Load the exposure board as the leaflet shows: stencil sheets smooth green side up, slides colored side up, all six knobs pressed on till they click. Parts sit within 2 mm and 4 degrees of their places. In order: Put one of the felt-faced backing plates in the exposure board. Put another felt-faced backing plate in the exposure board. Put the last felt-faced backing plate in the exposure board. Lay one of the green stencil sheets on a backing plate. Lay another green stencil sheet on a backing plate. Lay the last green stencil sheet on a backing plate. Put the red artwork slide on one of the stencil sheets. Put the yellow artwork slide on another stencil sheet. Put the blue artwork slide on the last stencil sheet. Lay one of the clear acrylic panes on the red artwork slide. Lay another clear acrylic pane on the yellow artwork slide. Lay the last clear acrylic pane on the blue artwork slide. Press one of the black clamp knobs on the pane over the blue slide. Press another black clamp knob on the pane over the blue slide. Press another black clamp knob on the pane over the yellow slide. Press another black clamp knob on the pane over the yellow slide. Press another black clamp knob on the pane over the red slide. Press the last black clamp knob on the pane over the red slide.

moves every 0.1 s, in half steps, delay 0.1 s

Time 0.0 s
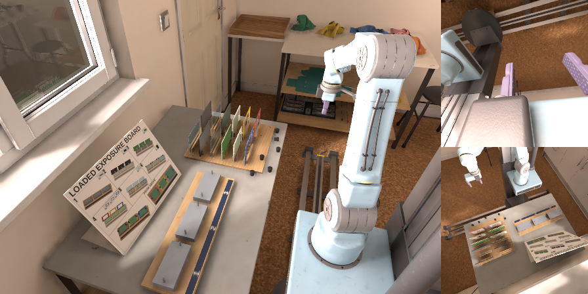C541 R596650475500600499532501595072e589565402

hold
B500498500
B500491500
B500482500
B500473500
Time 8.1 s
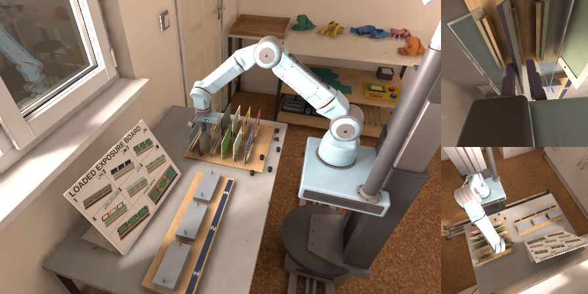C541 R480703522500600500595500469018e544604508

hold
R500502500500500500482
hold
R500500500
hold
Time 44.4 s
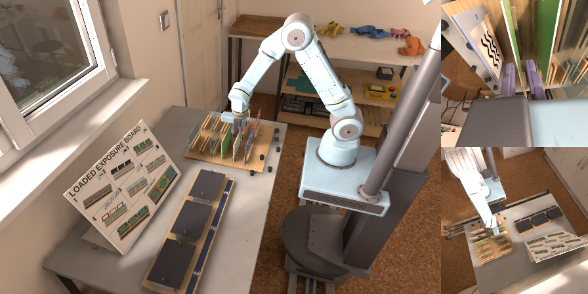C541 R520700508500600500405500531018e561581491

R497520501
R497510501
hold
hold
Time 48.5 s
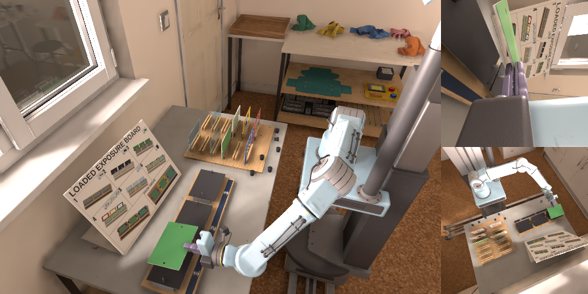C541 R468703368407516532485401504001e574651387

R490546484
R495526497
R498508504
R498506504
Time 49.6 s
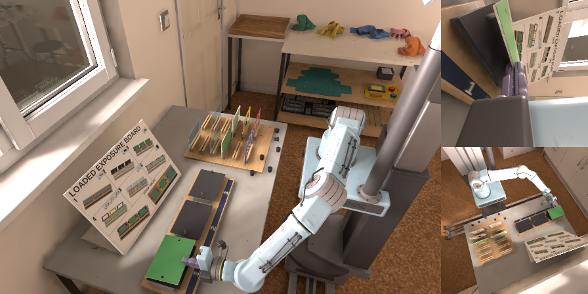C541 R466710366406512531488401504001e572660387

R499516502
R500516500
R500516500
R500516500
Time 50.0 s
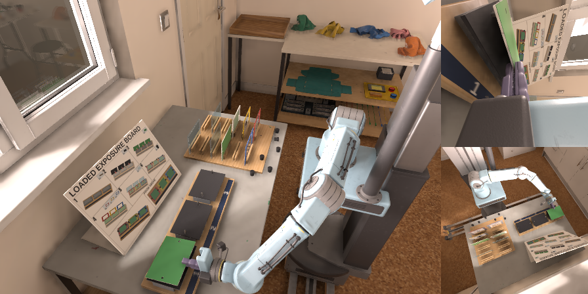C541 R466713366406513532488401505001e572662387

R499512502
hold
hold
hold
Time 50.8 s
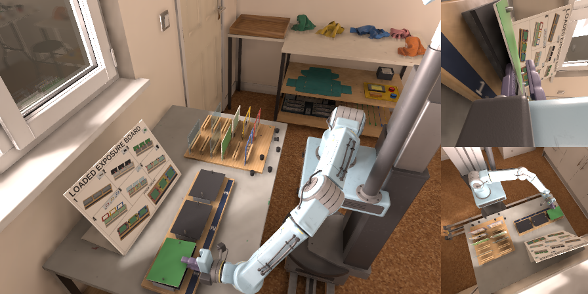C541 R466715366406514531487401504018e572663388

R501500498
R503500499
R511500496
R523500493
R531500491
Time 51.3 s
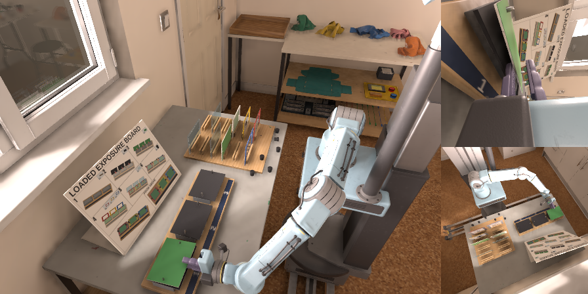C541 R469715365406514531487401504018e574662387

R534498490
R529480496496506503500
R516450508489512504500
R509420531481522507500
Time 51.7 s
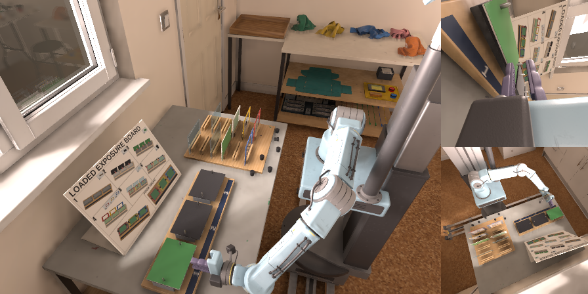C541 R474710365407513535489401508018e578657384

R513400562471534508500
R518398591464544509500
R520406619461550512500
R523428636457554515500
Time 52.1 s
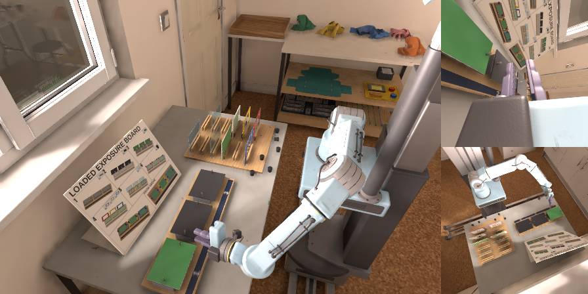C541 R478689383420518557503406534018e580636388

R525464637458552513500
R525488641456554512500
R526502639456554512500
R528506636458554513500
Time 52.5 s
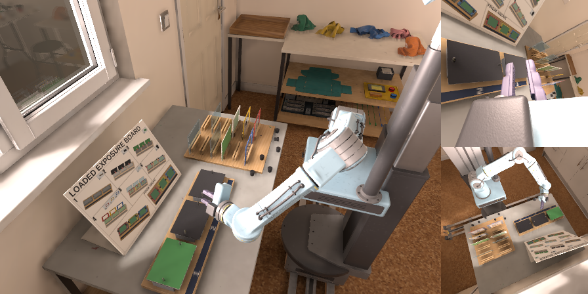C541 R484684413444533576530423556018e576620396

R530506636455554514500
R528506636455554514500
R529506634456554512500
R527508633456552512500
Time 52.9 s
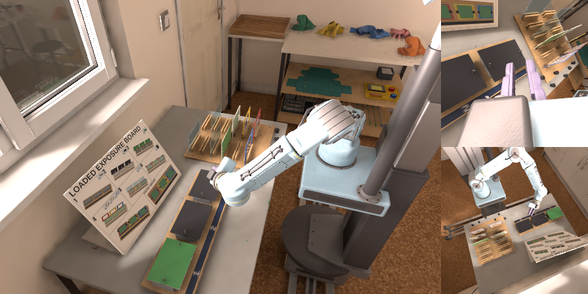C541 R491686442471554579561447559018e568606410

R527506628456552512500
R526506626458552513500
R525504628458552513500
R524504625456550512500
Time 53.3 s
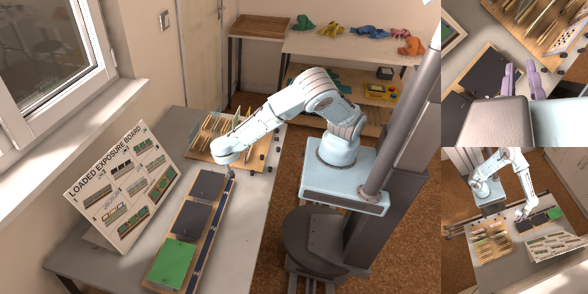C541 R496687466490573568583469546018e563597425

R526504626455552514500
R525504623458550513500
R523502618459548511500e485474608
R519502612458550513500e487484600
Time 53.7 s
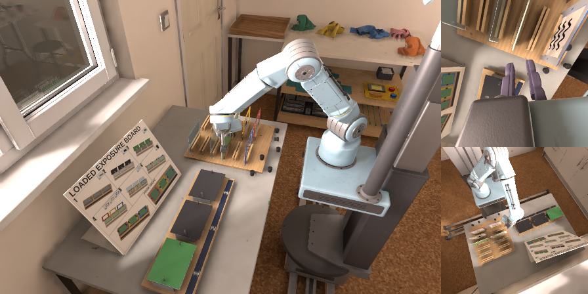C541 R501688493503591542598489517018e558587451

R516502596458550513500e493486606
R512502572460546514500
R509506546465542512500
R503516521473532509500
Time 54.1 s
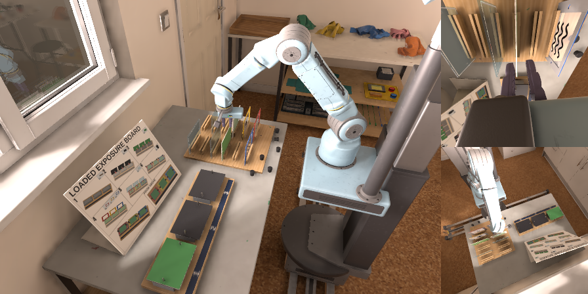C541 R505689513503600509598499479018e556584477

R499530506482520505500
R500534500490510502500
R501524498
R502512501
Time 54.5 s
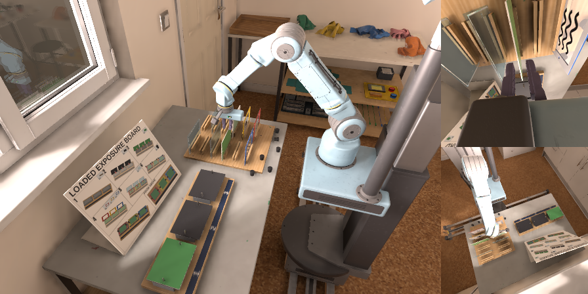C541 R505695513500600500595500469018e554586482

R500506500500500500500
hold
hold
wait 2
R501504498
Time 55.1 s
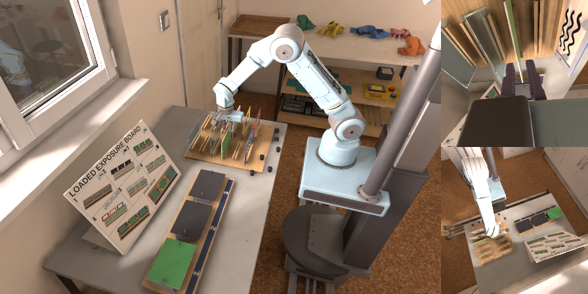C541 R505695513500600500595500469018e553586483

R501508498
R501516498
R500524500
R500530500
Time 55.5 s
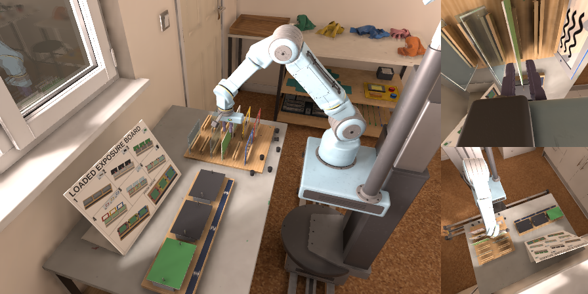C541 R505699513500600500595499469018e552588483

R501528498
R503520499
R503510499
R503504499
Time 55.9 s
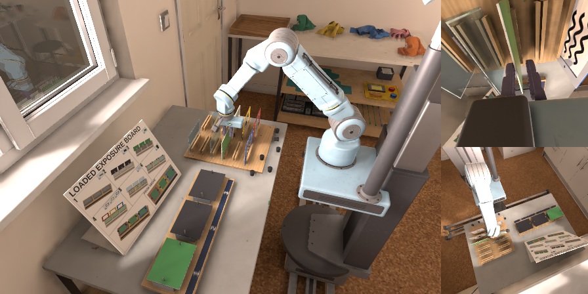C541 R505703513500600500595500469018e549590484

hold
hold
hold
R500500500500500500482
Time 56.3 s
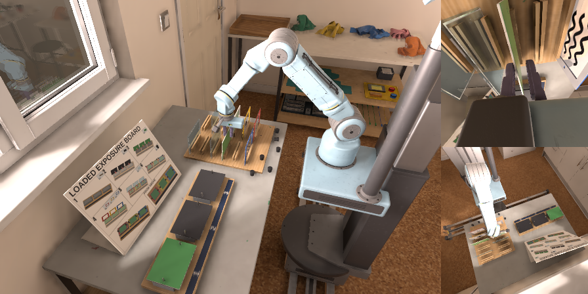C541 R506704513500600500595500469018e549590484

hold
hold
hold
hold
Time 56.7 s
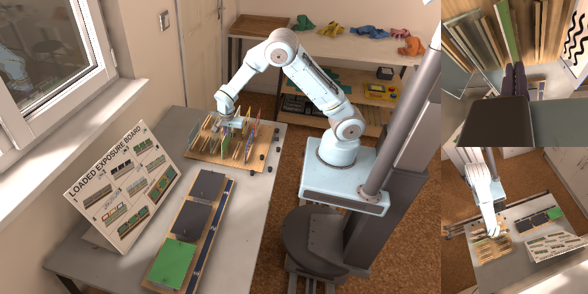C541 R505704513500600500595500469002e549590484

hold
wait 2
R500494500
R500482500
R500458500
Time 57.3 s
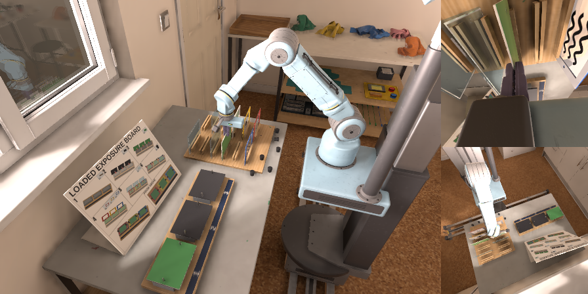C541 R506702513501600500595499469001e550589483

R498426499
R498400495507494499500
R498392486516486494500
R496402471525478490500
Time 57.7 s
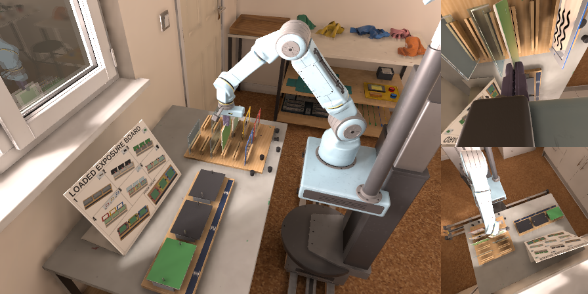C541 R505682511502600505597500474001e560580477

R492430456536468486500
R488456441544462483500
R485480430547458481500
R484494428547456481500
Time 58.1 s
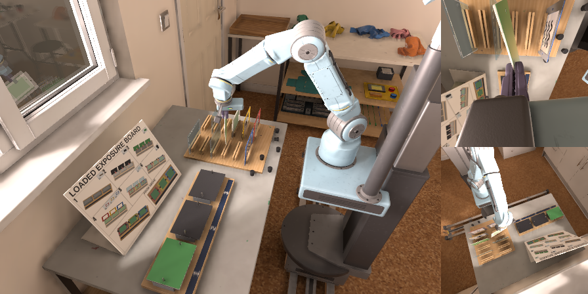C541 R504671502507595531600494496001e564578465

R483498425548454479500
R484496423548452479500
R482496422546452478500
R481494424544454477500
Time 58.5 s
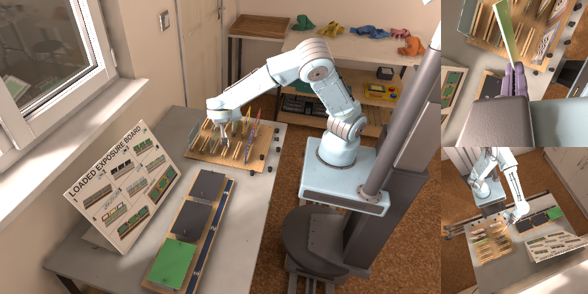C541 R499670484503574567592471528001e565586439

R482494422544452477500
R481496420542452478500
R479496419542450478500
R478496421540450477500
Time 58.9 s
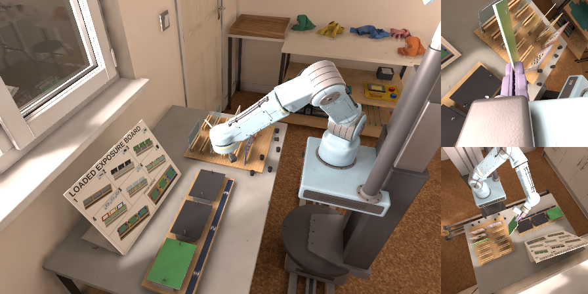C541 R495669467486550585570445545001e568595422

R481494420537450478500
R479496419536448480500
R478500416539446479500
R478510416536448480500
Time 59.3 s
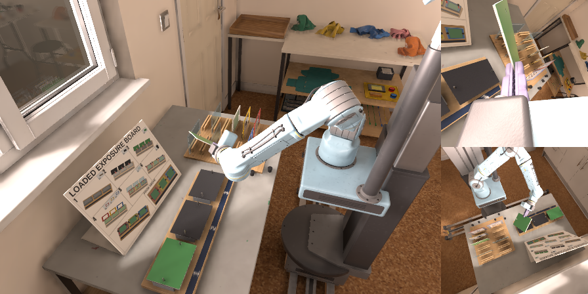C541 R491668451462533586544424548001e573600412

R477528414536446482500
R477550414535444483500
R479572410536442482500
R480584413535444483500
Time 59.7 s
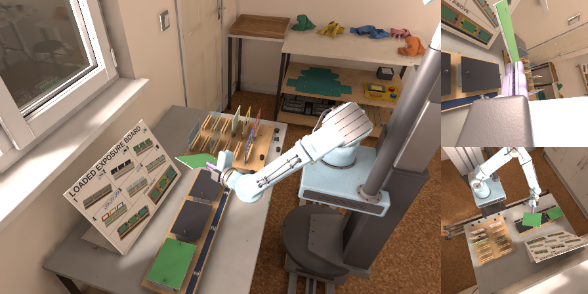C541 R486676432433518572514408537001e580609401

R481592411534444485500
R482592418531448486500
R484592428528454489500
R488586446520464492500
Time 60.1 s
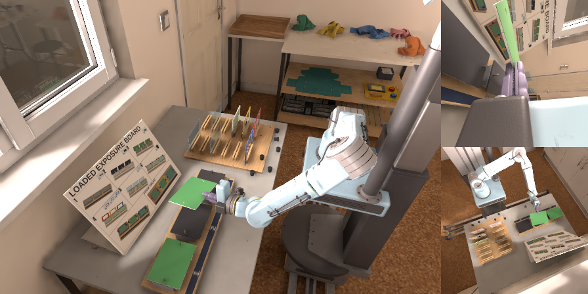C541 R481698412410513541491401511001e583631387

R494574466512476494500
R497552483505488498500
R496530494
R498512499
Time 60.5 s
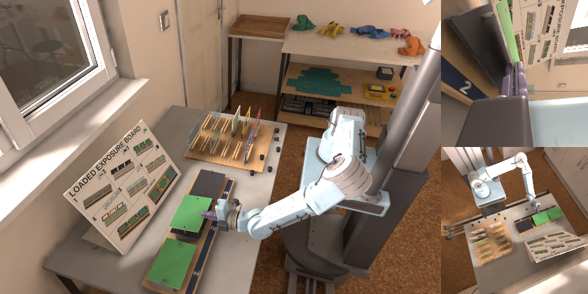C541 R480709407406513531488401504001e583642385

hold
R502500501500500500500
hold
R500500500
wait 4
R500502500
R500506500500498500500
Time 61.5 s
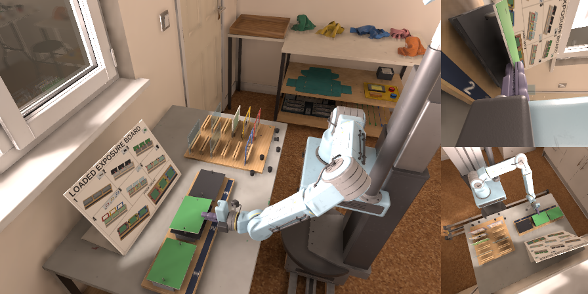C541 R480710407406513531488401504001e582642385

R499510502
R499514502
R500516500
R500516500
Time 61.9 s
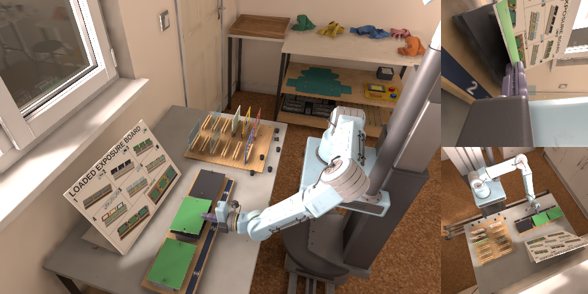C541 R480712408406513530488401504001e582645384

R500514500
R498510499
hold
hold
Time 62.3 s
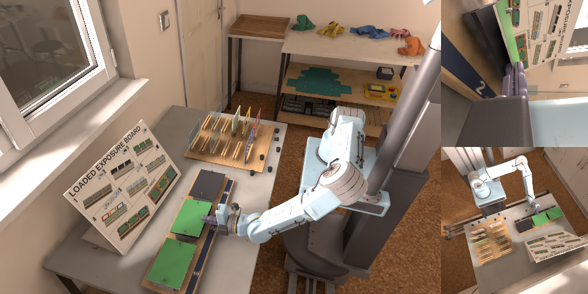C541 R480715407406513530488401504001e581646384

hold
R499502502500500500512
hold
R500500500
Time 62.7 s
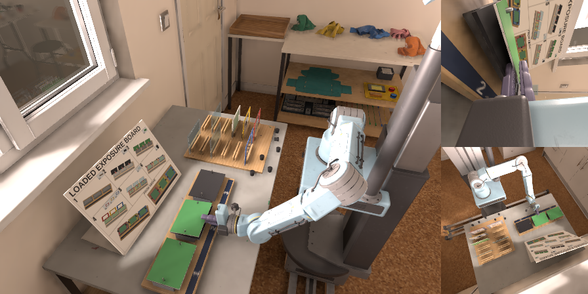C541 R480715408406513531488401504018e581647384

hold
hold
R503500499
R511500496
R523500493
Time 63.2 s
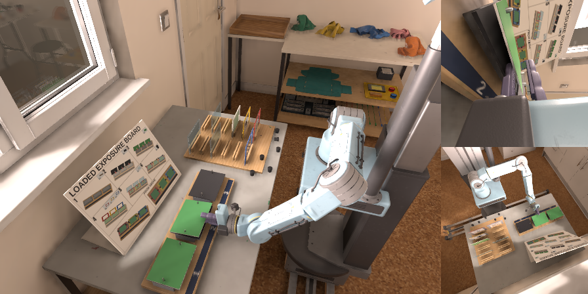C541 R480715407406513530488401504018e582646384

R531500491
R534498490
R527480495500502496500
R517452506501504489500
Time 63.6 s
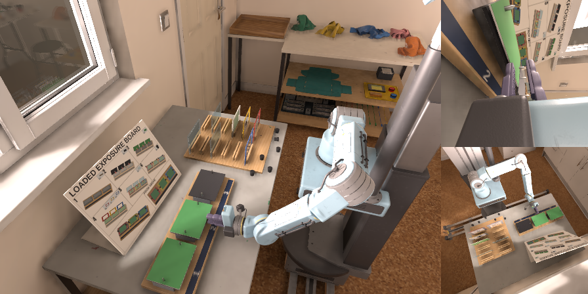C541 R486715406406513530488401504018e586645383

R512424530502506483500
R512404559502510477500
R516400590503514470500e501360563
R520408614501516465500e498360579
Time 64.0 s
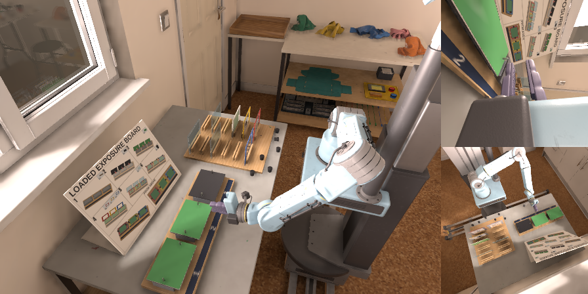C541 R490697414410526536474404504018e588617392

R525434628500516462500e490380586
R525468632499516464500e477412580
R526492635497516465500e468432576
R528502636494516466500e464444576
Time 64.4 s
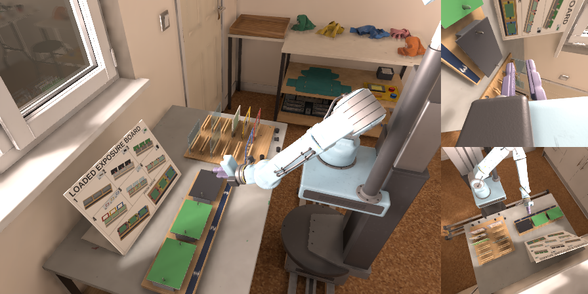C541 R496686442425548546450414508018e583596410

R527504633491514467500e463452577
R528504631489512468500e461456581
R528506631488512470500e460460587
R528506631485510471500e462468588
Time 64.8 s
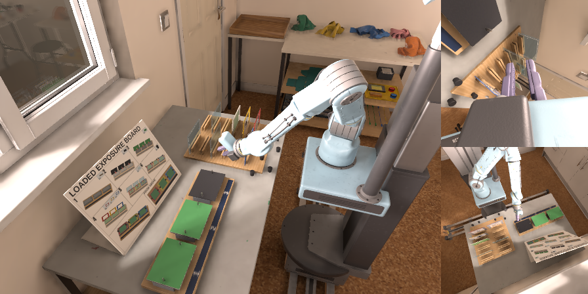C541 R502686470444568548432430520018e575586428

R528504631483506472500e465474587
R528502627480504473500e463482582
R529504629478502472500e459492580
R527504628476500471500e454500582
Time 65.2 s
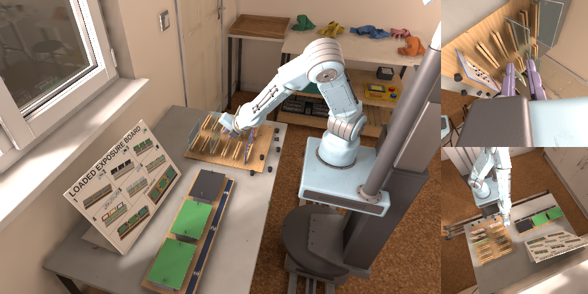C541 R508687498463584540420449532018e566582446

R529502625475496473500e452508586
R530502627475494473500e449514593
R528502622473494474500
R529500625473492474500
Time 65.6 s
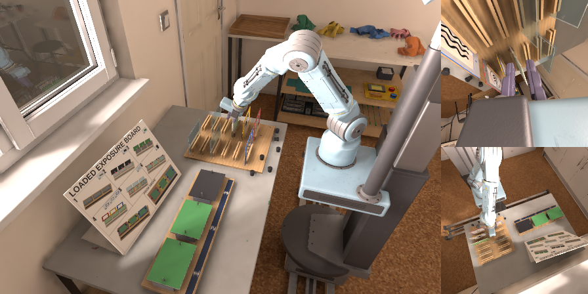C541 R514688526480595522411473536018e555585466

R528504618475490474500
R523508600477490478500
R516518572484492483500
R511530547489494490500
